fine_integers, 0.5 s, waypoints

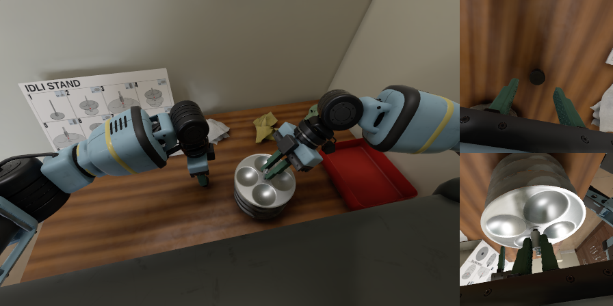R 371 -159 160, -9 58 -81, -99 -17 0, 14. L 446 15 89, 1 0 -100, 100 0 1, 58. Base. Camera 155 -14 564, 58 -12 -80, -20 -98 0
37070,-15914,16006,-20280,17143,6567,1411,44550,1529,8879,22158,22167,69,5846,0,0,0

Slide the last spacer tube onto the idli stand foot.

37072,-15914,15747,-20274,17143,6564,0,44563,1520,8849,22162,22171,66,5846,-23,16,-2
